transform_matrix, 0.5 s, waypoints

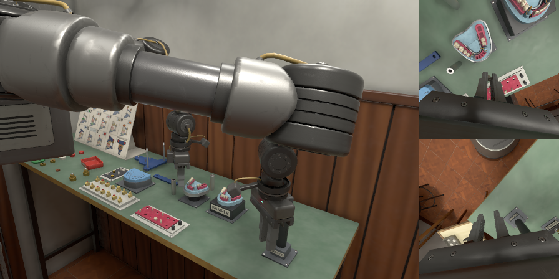R 503 -268 138, 0 1 -100, 15 99 1, 23. L 457 146 98, 0 0 -100, -30 -95 0, 9. Base. Camera 115 -726 587, 43 84 -34, 89 -45 2
right matrix: -0.989 0.149 0.001 0.503 0.149 0.989 0.007 -0.268 0.000 0.007 -1.000 0.138; gripper: 0.023
left matrix: 0.954 -0.300 -0.005 0.457 -0.300 -0.954 0.000 0.146 -0.004 0.001 -1.000 0.098; gripper: 0.009
base: 0.000 0.000 0.000

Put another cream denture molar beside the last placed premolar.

left matrix: 0.978 0.209 0.000 0.540 0.209 -0.978 0.002 0.156 0.000 -0.002 -1.000 0.097; gripper: 0.000
base: 0.000 0.000 -0.001
